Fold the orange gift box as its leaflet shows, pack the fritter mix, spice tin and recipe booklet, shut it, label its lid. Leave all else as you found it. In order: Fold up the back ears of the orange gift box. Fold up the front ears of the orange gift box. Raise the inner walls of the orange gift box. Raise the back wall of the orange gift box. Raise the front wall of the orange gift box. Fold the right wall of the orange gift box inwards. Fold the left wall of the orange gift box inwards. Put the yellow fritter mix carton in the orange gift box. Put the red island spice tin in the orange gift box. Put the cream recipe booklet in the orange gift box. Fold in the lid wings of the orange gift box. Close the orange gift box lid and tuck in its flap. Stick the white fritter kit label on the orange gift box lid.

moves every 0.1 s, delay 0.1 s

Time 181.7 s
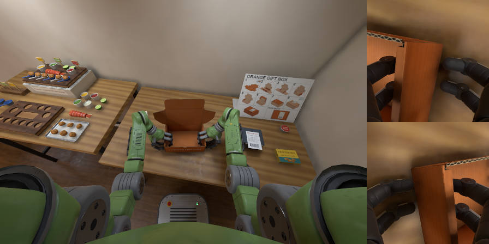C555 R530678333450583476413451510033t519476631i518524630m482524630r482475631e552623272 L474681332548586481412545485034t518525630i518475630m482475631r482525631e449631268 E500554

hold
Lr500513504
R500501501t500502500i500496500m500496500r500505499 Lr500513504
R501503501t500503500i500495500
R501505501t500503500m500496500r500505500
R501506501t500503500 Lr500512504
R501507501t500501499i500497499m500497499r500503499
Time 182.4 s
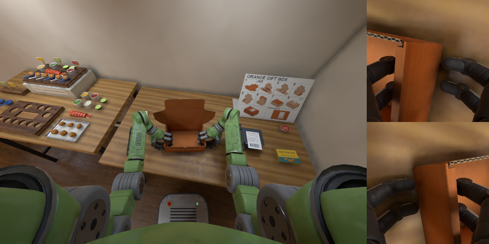C555 R531679333450583476413451510025t519479631i518519630m482520630r482480631e552624272 L474681332548586481412545485034t518525630i518475630m482475631r482525631e449631268 E500554

R500509501t500499500i500500501m500500501r500501500
R499510501t500500499i500498499m500498499r500502499
R499512500t500501501i500501501m500501501r500498501
R499515500t500502500
R499518500r500495503
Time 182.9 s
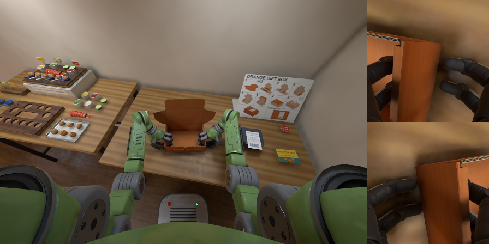C555 R532682334451584478413452510023t519480631i518519631m482521631r482485628e553625273 L474681333548586482412546486034t518525630i518475630m482475631r482525631e449631269 E500554

R499520499m500498500 Lr500512505
R498520499m500496499r500492505
Rm500495499r500490506
Rm500494499r500489507
Rm500494499r500487507
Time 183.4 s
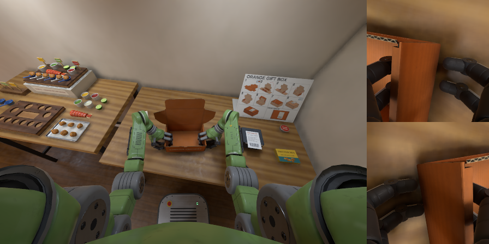C555 R532682335452585480412453509023t519481630i518519631m482523631r482487627e553626273 L475681334548586482412546486034t518525630i518475630m482475631r482524631e449631270 E500554

Rm500493499r500486507
Rm500493499r500485507
R498518498t500496500i500504500m500498499r500480507 Lt500503500i500497500m500497500r500516503
R498513498t500490501i500509499m500505499r500472505 L501509498
R498507498t500487503i500514503m500513503r500462507 L502506498r500517503
R499502498t500487508i500517510m500520511r500456511 L501504498r500517503
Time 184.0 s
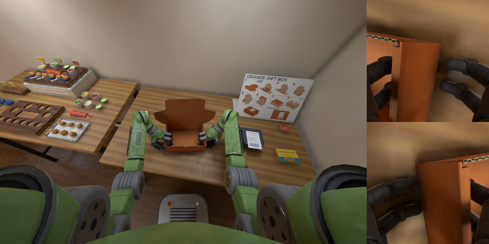C555 R531681334452585479412453509040t519472632i518527631m482525631r482481630e553625272 L475680332548585481412546486039t518528630i518473630m482473631r482525631e449630268 E500554

R500497498497499501500t500483515i500514514m500518515r500448513 L500501498498500498500r500517503
R501494497500499499500t500484512i500517511m500518511r500447507 L500496498500500501500
R501492497503499496500t500483507i500518507m500517506r500446501 L501491499503501504500
R502491497505498491500i500513502r500450495 L501486500505501507500r500507501
R502490498507498488500r500457491 L500484500506501510500r500493498
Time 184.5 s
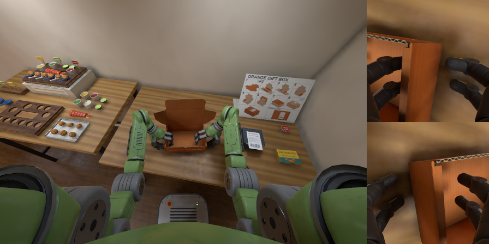C555 R531674334460590482408460505091t519447647i518554647m482554647r482439646e552623268 L475677331543589483410541489040t518528630i518473630m482472631r482541634e451629265 E500554

R502488499508498487500t500497499 L499484500508502513500r500488497
R503482501509498486500i500501500r500511504 L498484501508502514500r500489497
R505477501509499487500r500525508 L495482501508501514500
R509472502507499488500r500526507 L492479501507501513500r500497499
R514467503505499490500r500516503 L488475502505501511500
